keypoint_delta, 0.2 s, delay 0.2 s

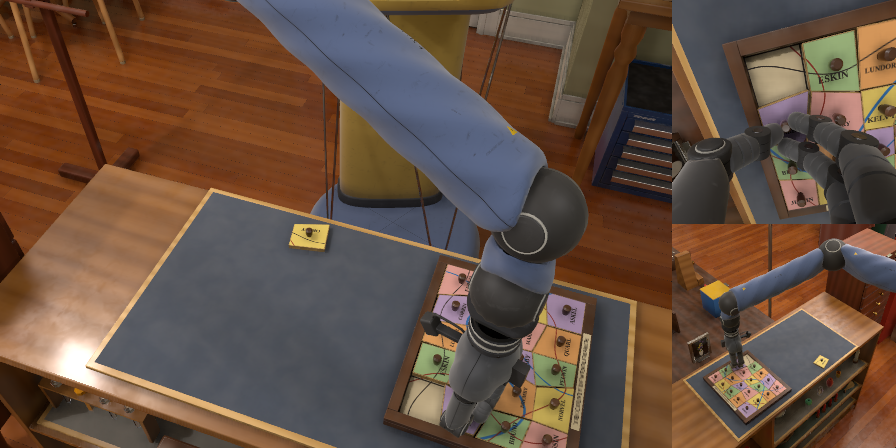R 177 794 395, 0 100 0, 60 0 80, 0, tips 0 -12 176, 15 13 179, -15 4 175. Base. Camera 1646, 0 74 68, 100 0 0

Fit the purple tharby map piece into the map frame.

R501502500500500499500501499t500498500i500500500m500501500 B500500500
